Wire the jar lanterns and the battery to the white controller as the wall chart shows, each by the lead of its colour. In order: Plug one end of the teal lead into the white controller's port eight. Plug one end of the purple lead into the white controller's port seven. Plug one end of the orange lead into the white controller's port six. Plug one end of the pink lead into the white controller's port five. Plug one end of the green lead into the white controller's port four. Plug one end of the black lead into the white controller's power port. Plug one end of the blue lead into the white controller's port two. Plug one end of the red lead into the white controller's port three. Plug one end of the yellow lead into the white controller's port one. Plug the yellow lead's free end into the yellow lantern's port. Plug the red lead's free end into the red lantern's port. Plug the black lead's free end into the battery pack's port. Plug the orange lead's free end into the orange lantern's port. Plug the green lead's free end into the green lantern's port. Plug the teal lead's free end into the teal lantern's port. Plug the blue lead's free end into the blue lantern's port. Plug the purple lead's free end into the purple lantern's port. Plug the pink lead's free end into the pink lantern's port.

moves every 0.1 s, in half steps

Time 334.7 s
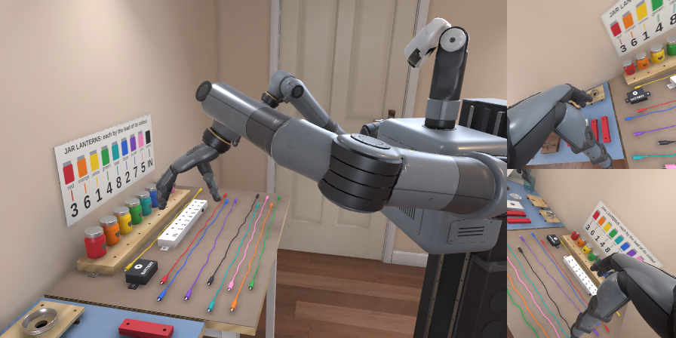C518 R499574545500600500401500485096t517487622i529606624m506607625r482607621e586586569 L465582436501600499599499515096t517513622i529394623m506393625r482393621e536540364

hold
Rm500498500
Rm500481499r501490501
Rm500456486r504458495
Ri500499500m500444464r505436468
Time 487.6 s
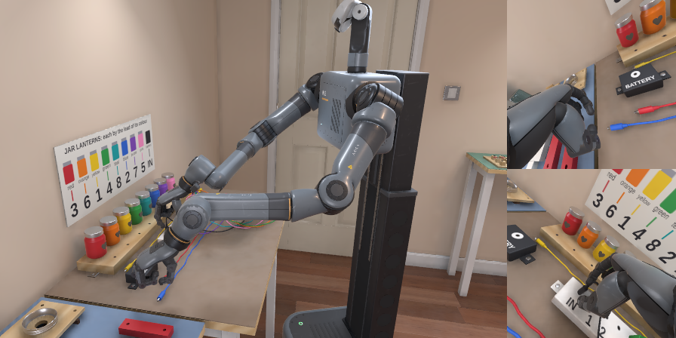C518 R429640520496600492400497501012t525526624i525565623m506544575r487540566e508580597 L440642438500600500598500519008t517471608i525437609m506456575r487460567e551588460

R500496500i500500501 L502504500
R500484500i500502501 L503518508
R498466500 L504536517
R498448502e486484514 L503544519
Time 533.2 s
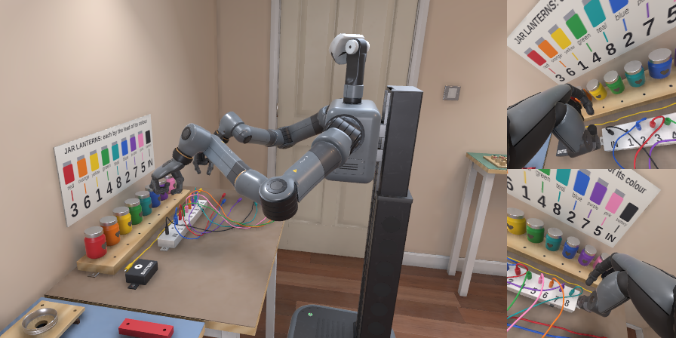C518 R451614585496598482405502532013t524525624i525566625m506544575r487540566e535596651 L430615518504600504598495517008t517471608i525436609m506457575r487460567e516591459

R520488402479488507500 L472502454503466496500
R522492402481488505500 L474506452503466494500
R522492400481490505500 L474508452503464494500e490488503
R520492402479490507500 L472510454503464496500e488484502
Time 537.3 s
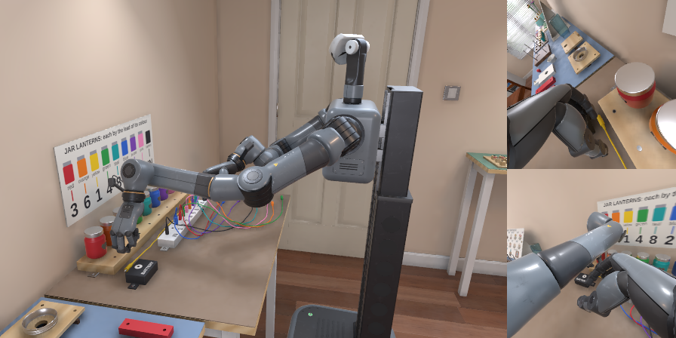C518 R468607500493570429400493502013t524525624i525566625m506544575r487540566e528602614 L409640480504597522518478596038t517498624i525440621m506446608r488467567e502590479

Li500496502m500498504
Li500496502m500498504
Li500496502m500497504
Lm500498504
Lm500498504
Lm500498504
Lm500497504
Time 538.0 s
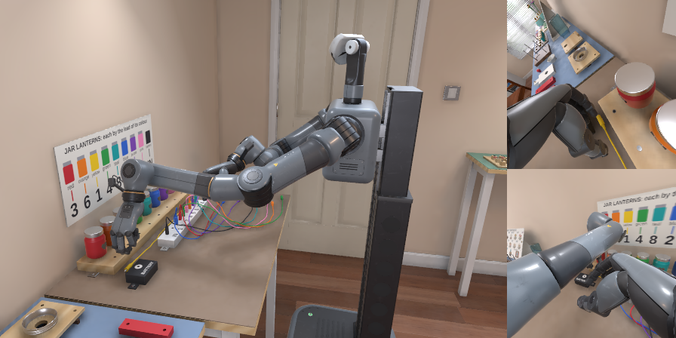C518 R468607500493570429400493502013t524525624i525566625m506544575r487540566e528602614 L409640480504597522518478596043t517498624i525434625m506441618r488467567e502590479

Lm500501503
Lm500497504
Lm500496504
Lm500494504
hold
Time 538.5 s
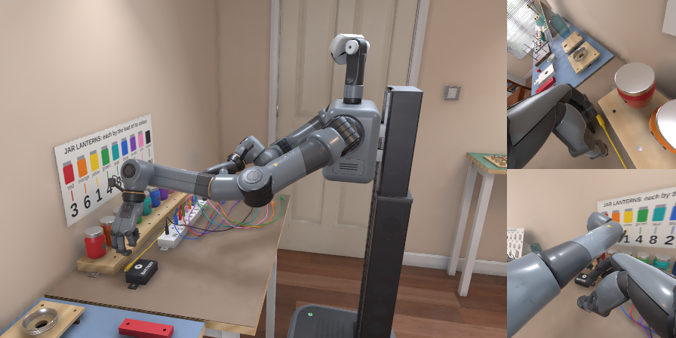C518 R468607500493570429400493502013t524525624i525566625m506544575r487540566e528602614 L409640480504597522518478596046t517498623i525434625m506436624r488467567e502590479

hold
hold
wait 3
Le499490492
L500500502e499476482
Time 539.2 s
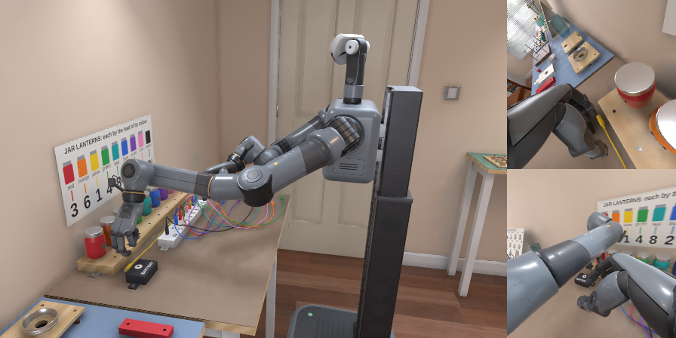C518 R468607500493570429400493502013t524525624i525566625m506544575r487540566e528602614 L409640480504598522518478596047t517498623i525434625m506435625r488467567e502590479

Le497468477
Le497464479
L500498500e497462481
Le496460483
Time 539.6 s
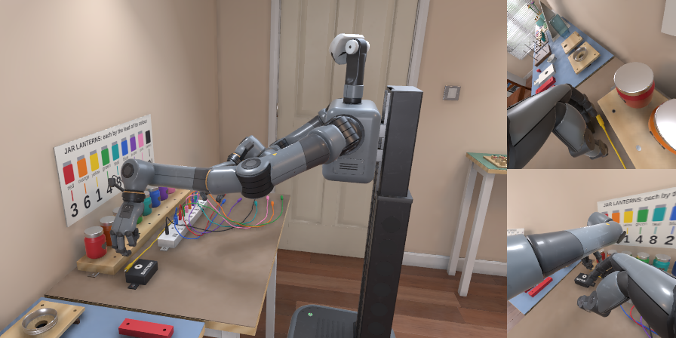C518 R468607500493570429400493502013t524525624i525566625m506544575r487540566e528602614 L409640480504598522518478596047t517498623i525434625m506435625r488467567e501582474

Le498460486
Le495458489
Le495458493
L502500502e492458497
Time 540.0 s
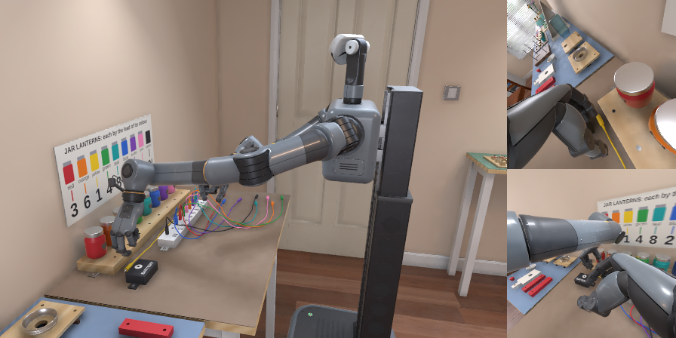C518 R468607500493570429400493502013t524525624i525566625m506544575r487540566e528602614 L409640480504598522518478596047t517498623i525434625m506435625r488467567e500574472

L501502506e496466499
L504512517e497488504
L508520529
L509522536
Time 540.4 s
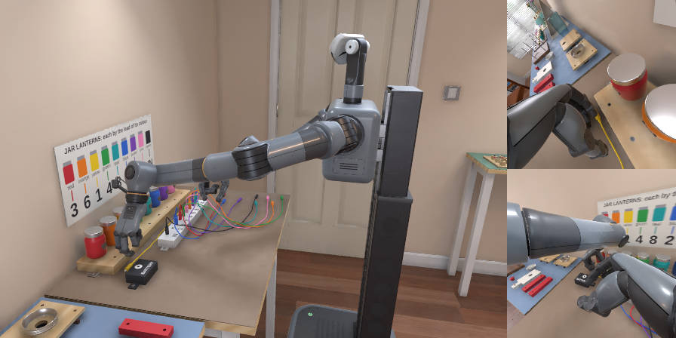C518 R468607500493571429400493502013t524525624i525566625m506544575r487540566e528602614 L410643485504597522518478596047t517498623i525434625m506435625r488467567e499570473

L507524533
L506528527
L505532521
L503528510
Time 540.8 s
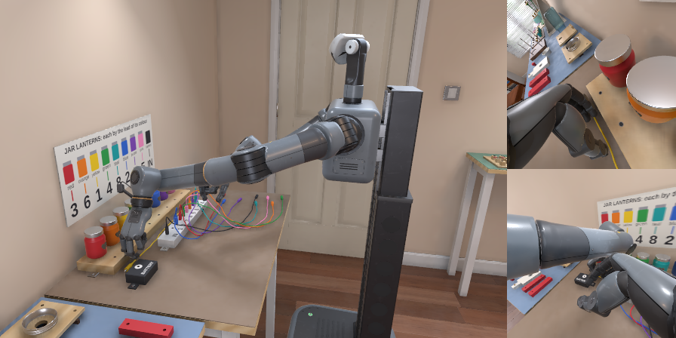C518 R468607500493570429400493502013t524525624i525566625m506544575r487540566e528602614 L411649490504597522518478596047t517498623i525434625m506435625r488467567e498573475

L501522504
hold
L500502500
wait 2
L500500500
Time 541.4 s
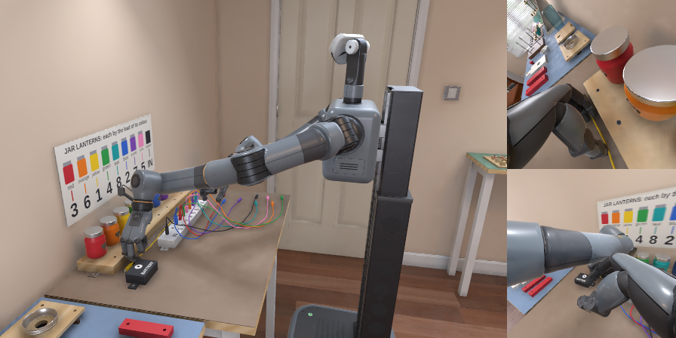C518 R468607500493570429400493502013t524525624i525566625m506544575r487540566e528602614 L411651490504598522518478596047t517498623i525434625m506435625r488467567e498575476

L500502500e500492500
L500504500e498488502
L500504502e500490502
L500504500e500492502
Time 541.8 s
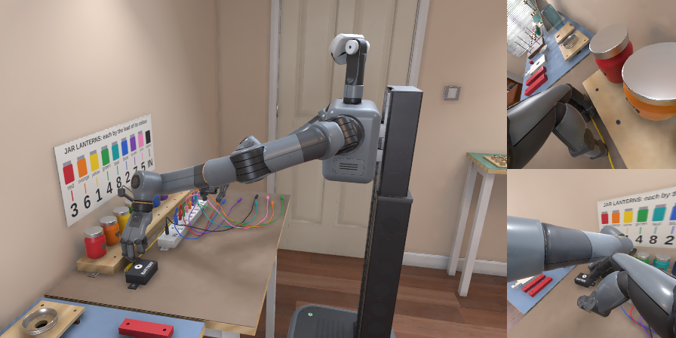C518 R468607500493570429400493502013t524525624i525566625m506544575r487540566e528602614 L411652490504598522518478596047t517498623i525434625m506435625r488467567e497573476

L502504500e498492502
L502504500e498494502
L500506500
L500500500
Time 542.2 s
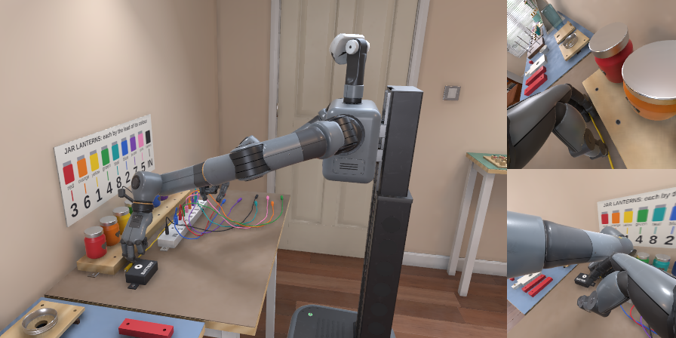C518 R468607500493570429400492502013t524525624i525566625m506544575r487540566e528602614 L411652490504598522518478596046t517498623i525435624m506435625r488467567e497572477

Li500498501
Li500498501
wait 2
Li500497500
L499500494
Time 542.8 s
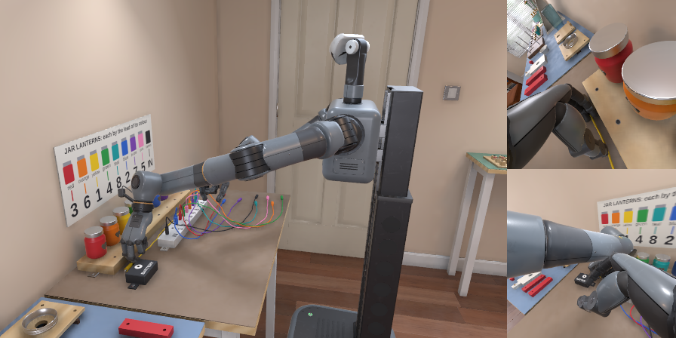C518 R468607500493570429400493502013t524525624i525566625m506544575r487540566e528602614 L411652490504598522518478596047t517498623i525435625m506435625r488467567e497572476

L498502484
L496502473
L494502471i500499500
L494502471502500500500i500499500
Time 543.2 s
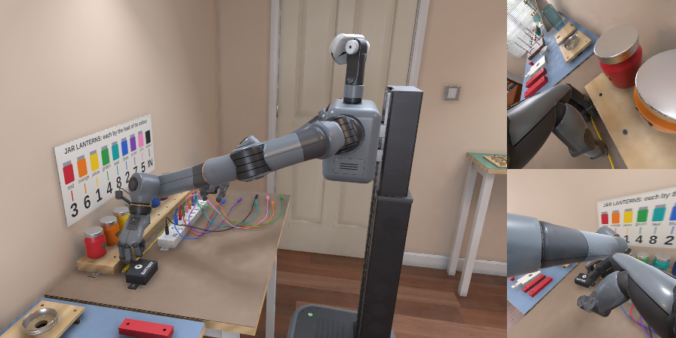C518 R468607500493570429400493502013t524525624i525566625m506544575r487540566e528602614 L410652486504598522518478596047t517498623i525434624m506435625r488467567e498572476

L494502471i500500501
L495502467i500500501
L496502469
L496504469i500497501
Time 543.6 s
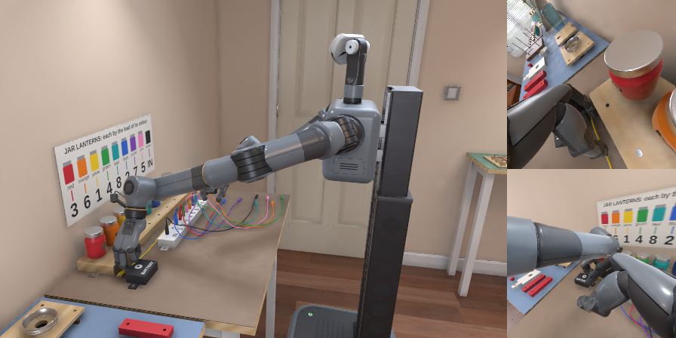C518 R468607500493570429400493502013t524525624i525566625m506544575r487540566e528602614 L409652479504597523518477596046t517498623i525437625m506435625r488467567e498572475

L494504469i500495501
L494504469i501492501
L494504469i501490501
L494504469i501488501
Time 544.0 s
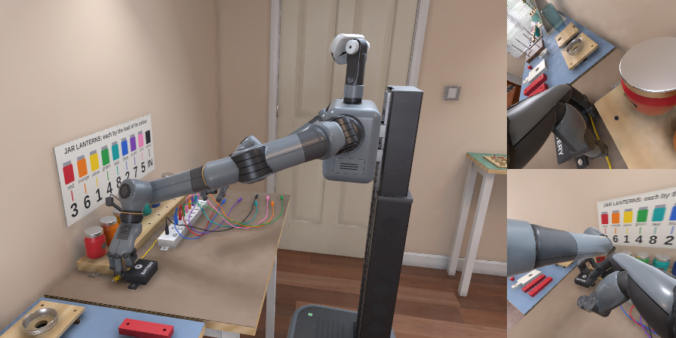C518 R468607500493570429400492502013t524525624i525566625m506544575r487540566e528602614 L408652473504597523518477596046t517498623i525436624m506435625r488467567e498573475

L494506469i501488501
L494506471i501489502
L496506473i501493502
L498502484i500498501m500499501
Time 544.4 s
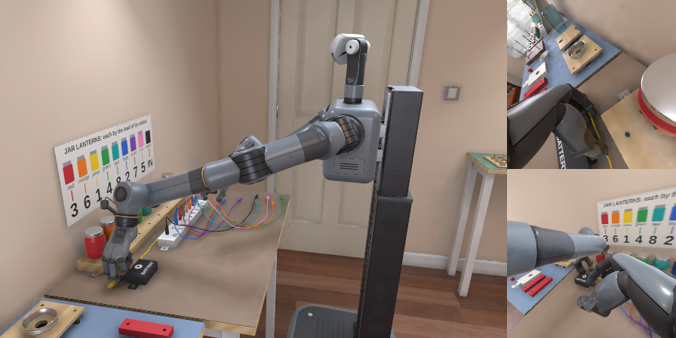C518 R468607500493570429400492502013t524525624i525566625m506544575r487540566e528602614 L407652467504597522519477596048t517498623i526431625m506435625r488467567e498574475

L500490498i500502501
L501470508i499504501m500501500
L502446512i499506500m500501499
L503426510i500503499
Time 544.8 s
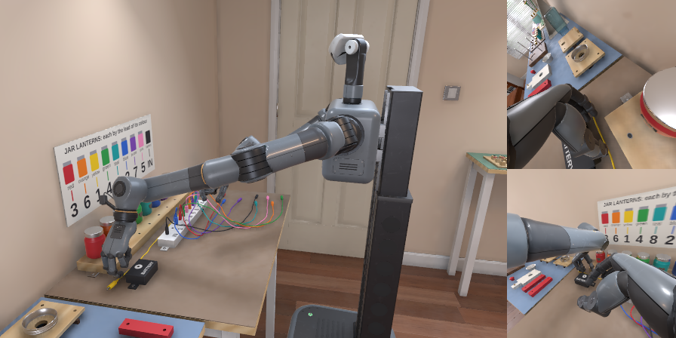C518 R468607500494571429400493502013t524525624i525566625m506544575r487540566e528602614 L407646467504597522518477596047t517498623i525434626m506435625r488467567e499571472

L503414508e503452482
L501414504i500499499e504456484
L502422502e508466487
L502436502e503472492
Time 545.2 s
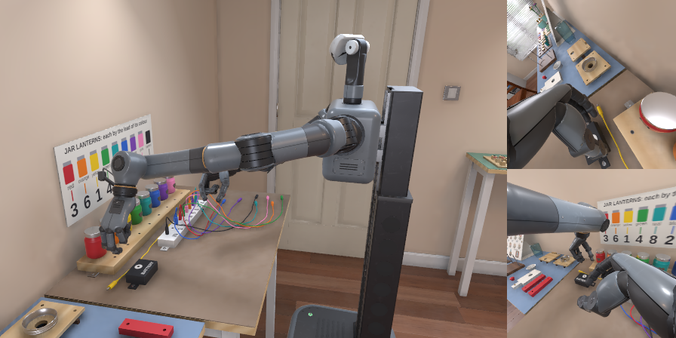C518 R468607500493570429400493502013t524525624i525566625m506544575r487540566e528602614 L407629468504597522518477596046t517498624i525435625m506435624r488467567e501562468

L500446502
L501466504
L500484502
hold
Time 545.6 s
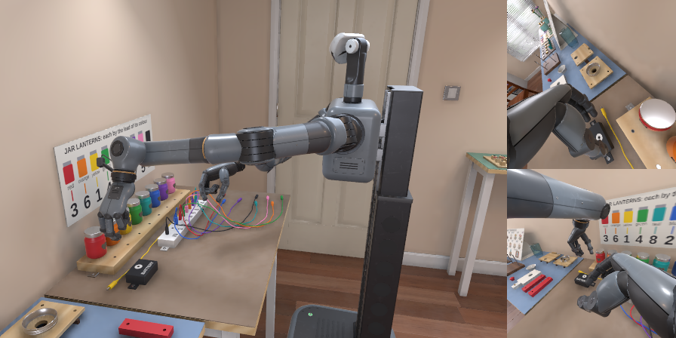C518 R468607500493570429400493502013t524525624i525566625m506544575r487540566e528602614 L407620469504597522518477596046t517498624i525435625m506435624r488467567e501558468

hold
hold
Lt500505500i503471501m500521473r500495501
Lt500507501i503464501m500521456
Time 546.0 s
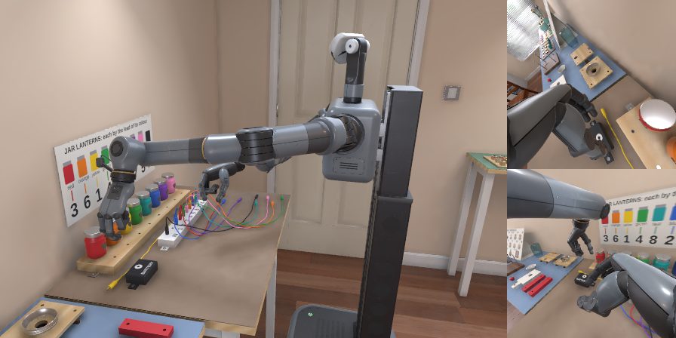C518 R468607500493570429400493502013t524525624i525566625m506544575r487540566e528602615 L407621469504597523518477596047t517499624i526430625m506440620r487466567e501558468

Lt501511499i504465498m500517458r500495501
Lt501509499m500502478r500496499
Lt500507498m500502493
Lm500500495
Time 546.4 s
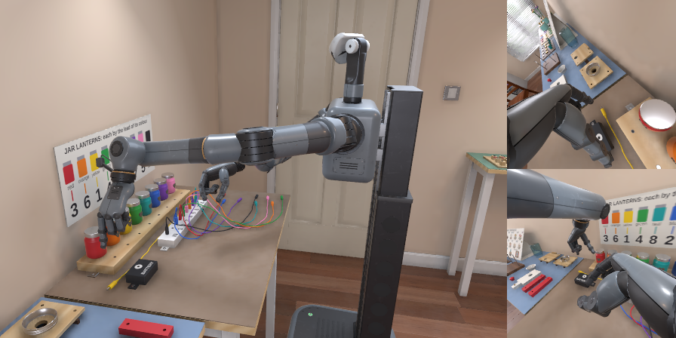C518 R468607500493571429400493502013t524525624i525566625m506544575r487540566e528602615 L407621469504597523518477596066t517510623i529399625m506456579r487460567e501558468

hold
hold
hold
L499506492498514502500t500495502i500503500
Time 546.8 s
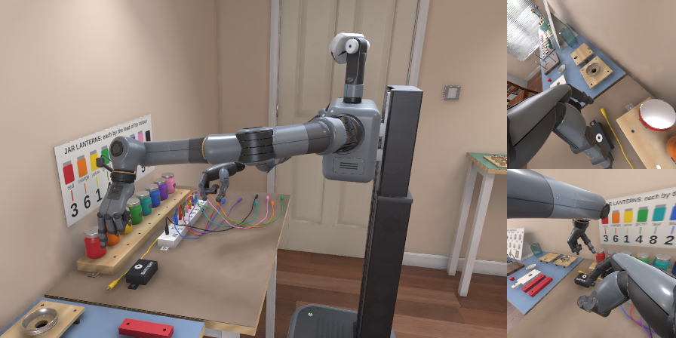C518 R468607500493570429400493502013t524525624i525566625m506544575r487540566e528602614 L407621469504597523518477596068t517513622i529399625m506456575r487460567e501558468

L496514483495530503500t500489502i499509500
L495516477495536505500t500488501i499509499
L493512475495534505500t500489501i499506499
L493510475495534505500i500506493
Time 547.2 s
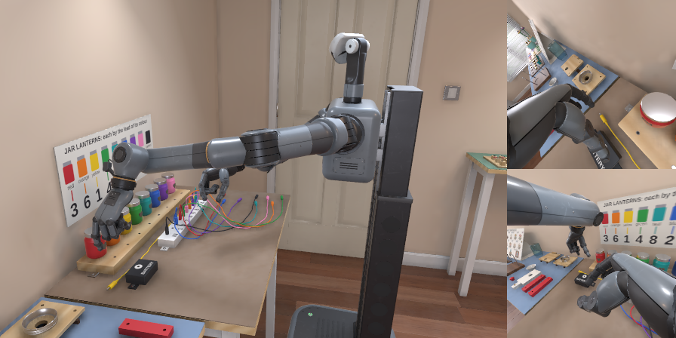C518 R468607500493570429400493502013t524525624i525566625m506544575r487540566e528602615 L406623465506598519538480590054t517503623i528409626m506456575r487460567e504559464

L493510477497536506500t500496499i499510487
L495512477497536506500t500498496i499511484
L495512475495534507500t500495492i499510489
L493514475495534507500t500489484i499510495
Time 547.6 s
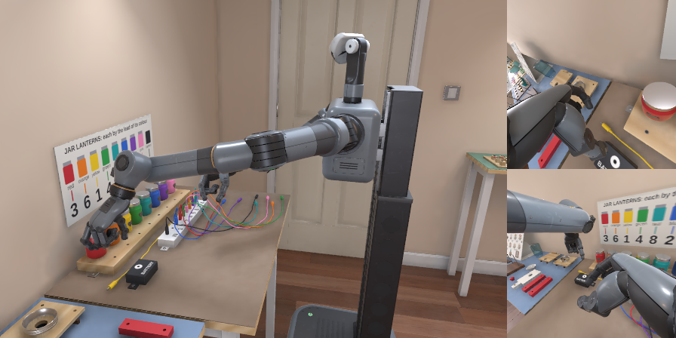C518 R468607500493570429400493502013t524525624i525566625m506544575r487540566e528602615 L405626459507599513564486576039t517495622i527423610m506456575r487460567e508559459

L493514477497534506500t500489486i499511499
L495516479497534506500t500490490i499512500
L497516479495534505500t500490497i499505500
L497520481495536505500t500489499i499505500
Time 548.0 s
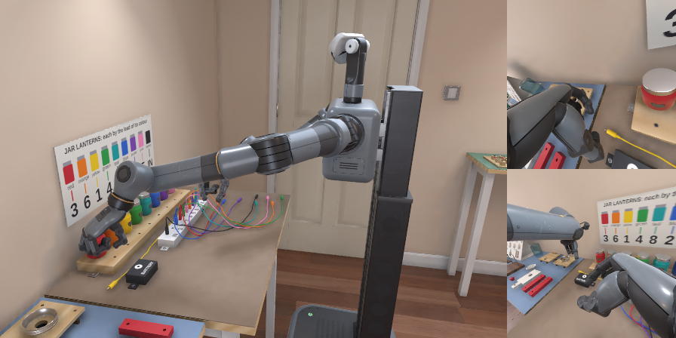C518 R468607500493570429400493502013t524525624i525566625m506544575r487540566e528602615 L404630454506599509582490557019t517482608i526435609m506456575r487460567e511561456

L496522483497536506500t500489500
L498524486497534506500t500492500e507500493
L497524490495534505500t501500499i500505498m500500499r500500499
L497524492495534505500t500503500i500501500m500499500r500501500
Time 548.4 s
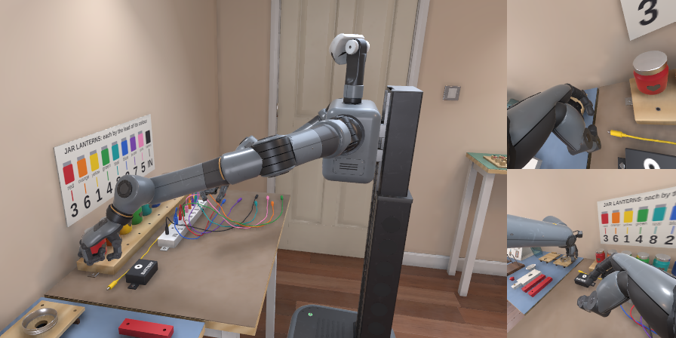C518 R468607500493571429400493502013t524525624i525566625m506544575r487540566e528602614 L403635450504600504594495533007t517471608i525438609m506456575r487459567e512562455

L499528494495534505500t500499500m500500501
L501526496497532506500i500498501m500500501
L500524498497530506500t500498500i500500499
L500518500497524504500t501493496i500507496m500500497r500499498
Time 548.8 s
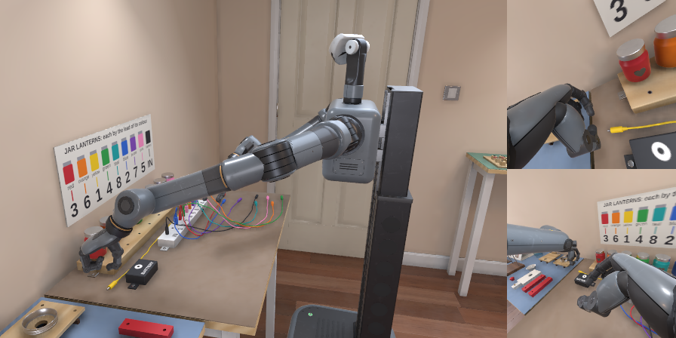C518 R468607500493571429400493502013t524525624i525566625m506544575r487540566e528602614 L403641449501600501600499510007t517471608i525438609m506456575r487460567e512565455

L500514500498516502500t500499500i500499500m500500499r500499500
hold
L500502500500502500500m500500501r500500501
Lm500500501
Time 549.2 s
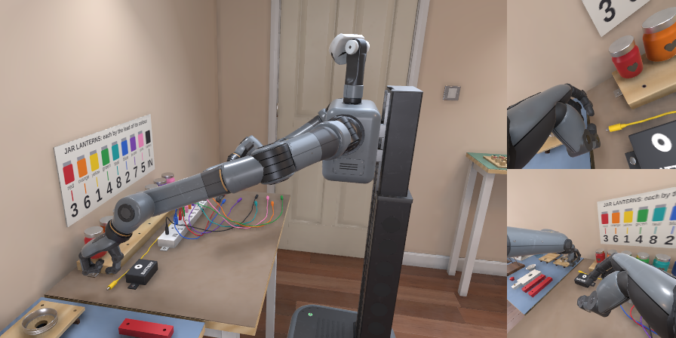C518 R468607500493570429400493502013t524525624i525566625m506544575r487540566e528602614 L402643449500600500600500502006t517469608i525438608m506456574r487459567e512566455

hold
hold
hold
L502498502e507518495
Le511532493
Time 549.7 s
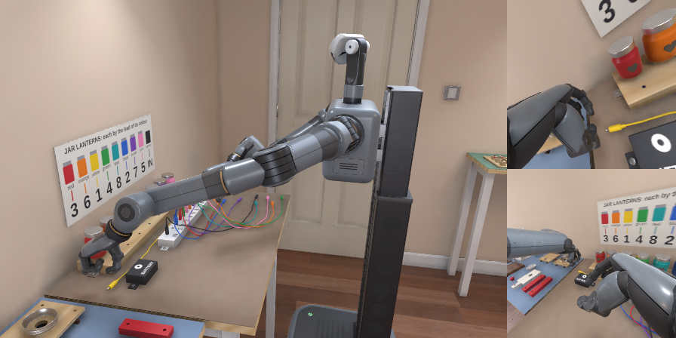C518 R468607500493570429400493502013t524525624i525566625m506544575r487540566e528602614 L403642450500600500600500502006t517470608i525438609m506456575r487460567e512567455

Le511540495
Le510542499
Le510542501
L498500500e509542507
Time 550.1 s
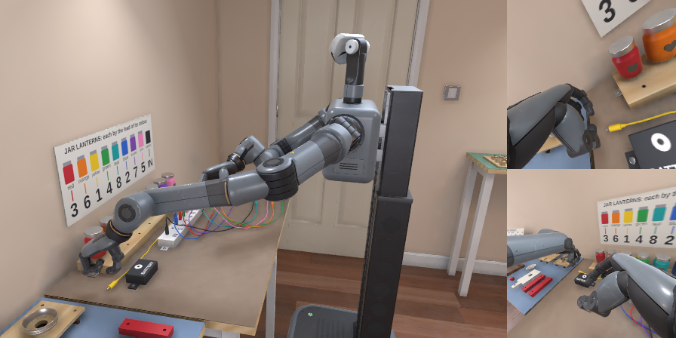C518 R468607500493571429400493502013t524525624i525566625m506544575r487540566e528602614 L403643450500600500600500502006t517470608i525438609m506456575r487460567e515576455

Le505542511
L500498500e504544513
Le504546517
Le501544520
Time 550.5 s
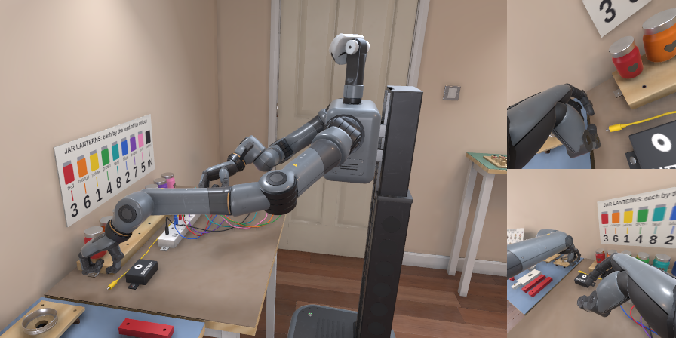C518 R468607500493571429400493502013t524525624i525566625m506544575r487540566e528602614 L403642449500600500600500502006t517470608i525438609m506456575r487460567e516586457

L500500500e498542526
Le496542530
L500500500e495538534
Le491536537
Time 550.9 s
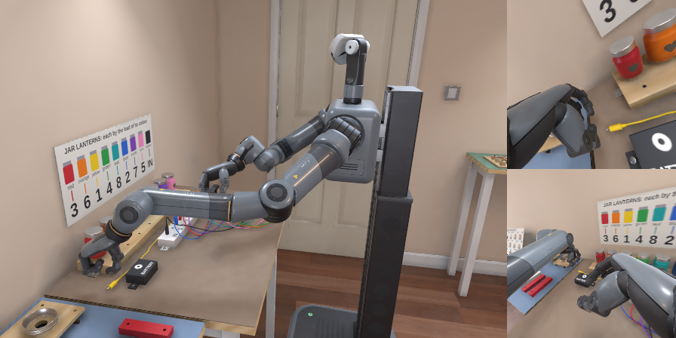C518 R468607500493571429400493502013t524525624i525566625m506544575r487540566e528602614 L403642449500600501600500502006t517470608i525438609m506456575r487460567e515594463

L500498500e488532541
L500500500e488526543
Le486520544
L500500500e483516546
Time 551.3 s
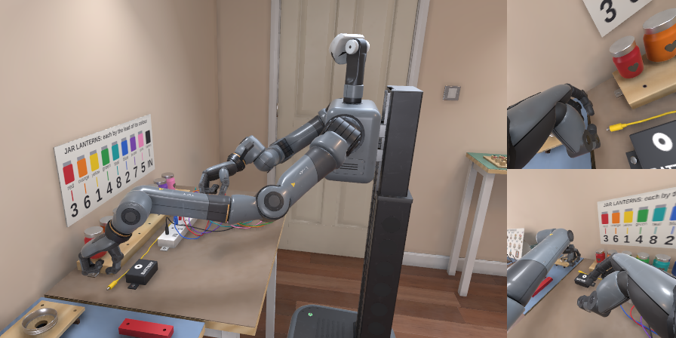C518 R468607500493571429400493502013t524525624i525566625m506544575r487540566e528602614 L403642449500600501600500502006t517470608i525438609m506456575r487460567e512600472

L502500500498500500500e487512533
hold
hold
hold
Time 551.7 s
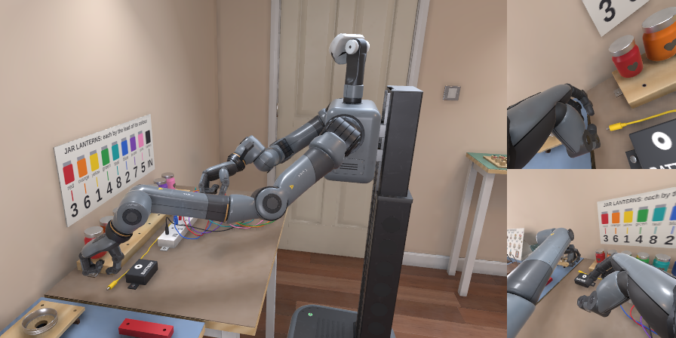C518 R468607500493570429400493502013t524525624i525566625m506544575r487540566e528602614 L403643449500600500600500502006t517470608i525438609m506456575r487460567e510602476

L503518508500496500500
L506536517500494500500
L507544519500494500500
L506542517500494502500
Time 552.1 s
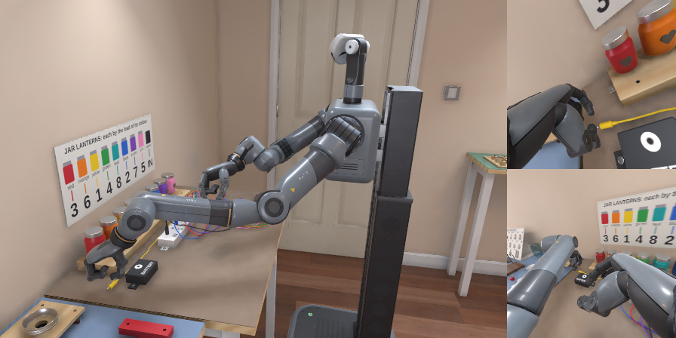C518 R468607500493570429400493502013t524525624i525566625m506544575r487540566e528602614 L404650453500600500600500506006t517470608i525438609m506456575r487460567e512605478

L505536511500494500500
L503528507500496500500
L502520502
L500518500
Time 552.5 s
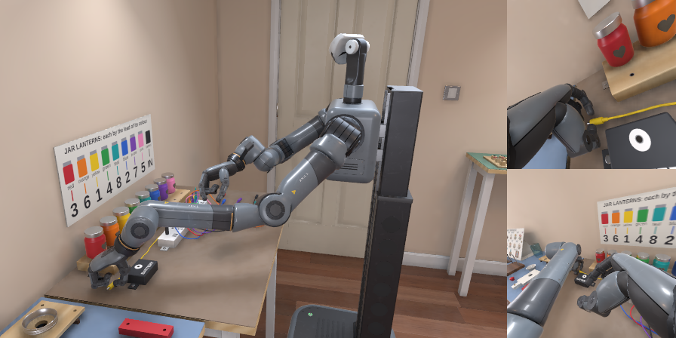C518 R468607500493570429400493502013t524525624i525566625m506544575r487540566e528602614 L404656454500600500600500508006t517470608i525438609m506456575r487460567e514608479

L500512500
L500510502
L500508500
L500506500
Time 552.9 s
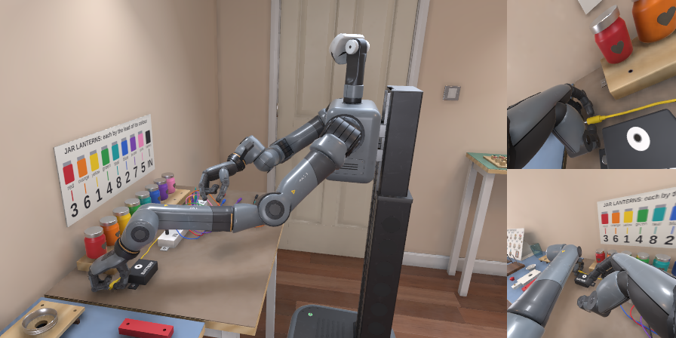C518 R468607500493570429400493502013t524525624i525566625m506544575r487540566e528602614 L404658454500600500600500508006t517470608i525438609m506456575r487460567e513608480

hold
hold
L500504500t500495500i500505500
L500506500
hold
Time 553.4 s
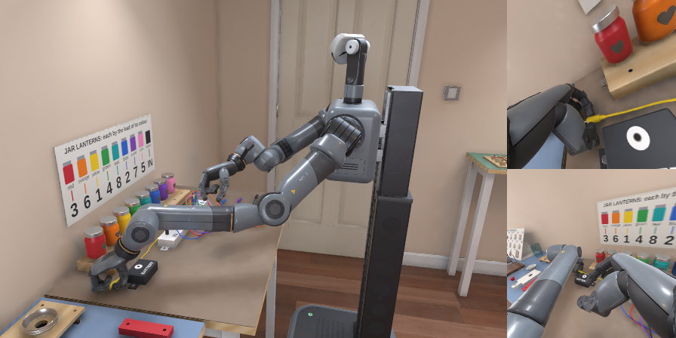C518 R468607500493570429400492502013t524525624i525566625m506544575r487540566e528602614 L404658454500600500600500508001t518466607i525441609m506456575r487460567e513607480

Lt500500501
Lt500501499i500501499m500500499
Lt501498499i500504498m500500497r500500497
hold
Lm500500497r500500497
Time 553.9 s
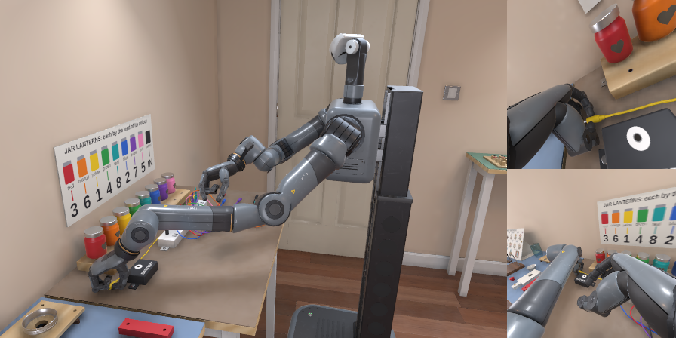C518 R468607500493570429400493502013t524525624i525566625m506544575r487540566e528602614 L404658454500600500600500508000t518466606i525443608m506456572r487460564e513607480

Lt500497499m500500497r500500497
Li500503499m500500497r500500497
Lt500497499m500500497r500500497
hold
L502500500t501496499i500504499m500500497r500500497
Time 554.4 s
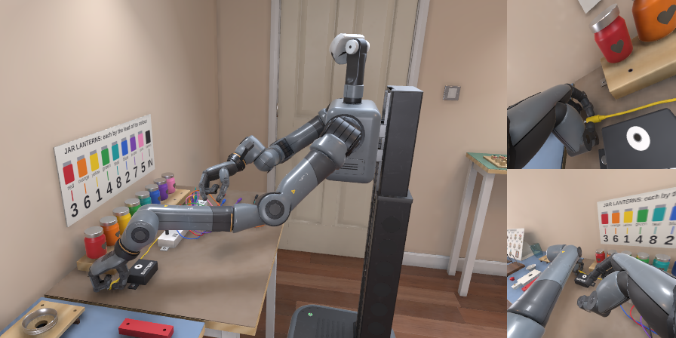C518 R468607500493570429400493502013t524525624i525566625m506544575r487540566e528602614 L404658454500600500600500508000t517466606i525443608m506456569r487460561e513607480

L502486502t501494498i500506498m500500497
L504466503m500500497r500499497
L513442508t501493498i499507497m500500497
L524426516m500499498
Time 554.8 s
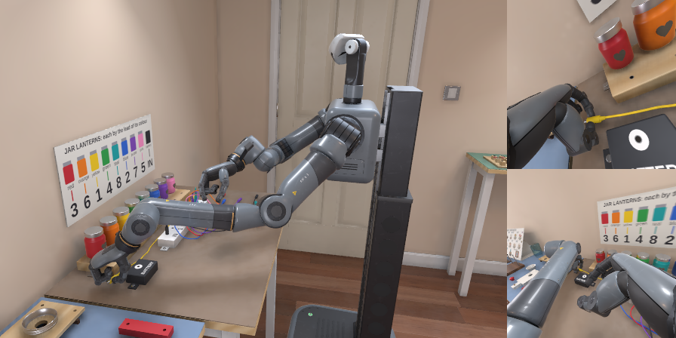C518 R468607500493571429400493502013t524525624i525566625m506544575r487540566e528602614 L405651454500600500600500508000t517465607i525443609m506456565r487459557e515609479

L538422528r500499499
L553426538502500498500t502493497
L567438544510496497500
L572448547521490497500
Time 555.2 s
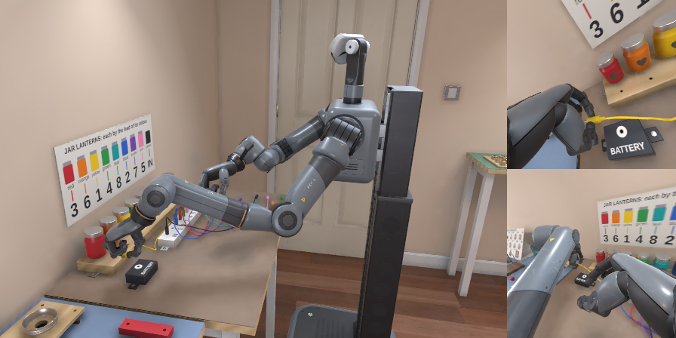C518 R468607500493570429400493502013t524525624i525566625m506544575r487540566e528602614 L416636462499600502600500510000t517465607i525444609m506455564r487458557e523615478

L574462549529488494500
L574470547533488493500
L576478547535486493500
L578484549535486495500
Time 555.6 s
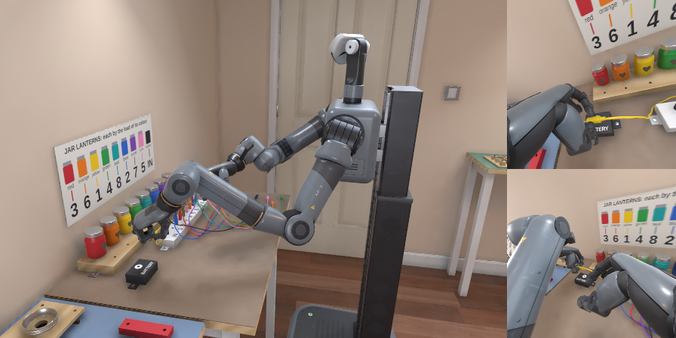C518 R468607500493570429400493502013t524525624i525566625m506544575r487540566e528602614 L432629473501597525598494519000t517465607i525444609m506455564r487458557e532623482

L580488552535486495500
L582490552535488493500
L580494552535486493500e555530538
R500502502 L580498552535486493500e573526512
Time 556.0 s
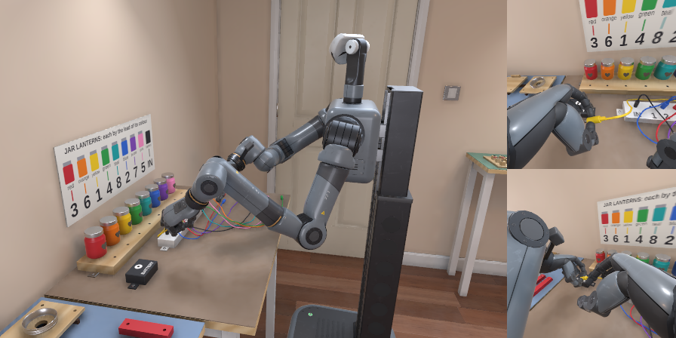C518 R468607500493570429400493502013t524525624i525566625m506544575r487540566e528602614 L449626485500588548595486527000t517465607i525444609m506455564r487458557e543630491

R499516510 L576500547533488495500e584520494
R497530520 L568500544531490496500e584512490
R497540522 L555500538525492495500e572506490
R497542520 L542502530519494497500e558502490
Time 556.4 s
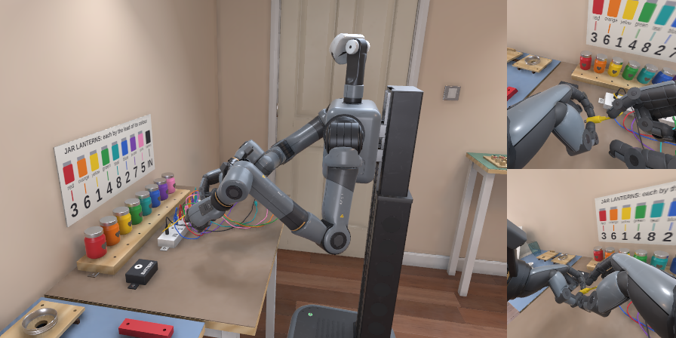C518 R468613503493571429400492502013t524525624i525566625m506544575r487540566e530604618 L463626495497576565592477531000t517465607i525444609m506455564r487458557e561633489

R498532512 L527502520514496498500e542500490
R497520506 L517500510e526498490
L506500503504500499500e511498493
R500504502 Le503498496
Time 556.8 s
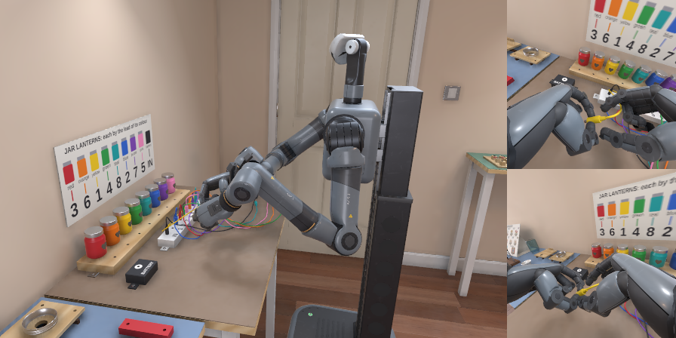C518 R467618505493570429400492502013t524525624i525566625m506544575r487540566e532606619 L467626498496571570591474532000t517465607i525444609m506455564r487458557e567633487

R500500502 L500500502
hold
hold
hold
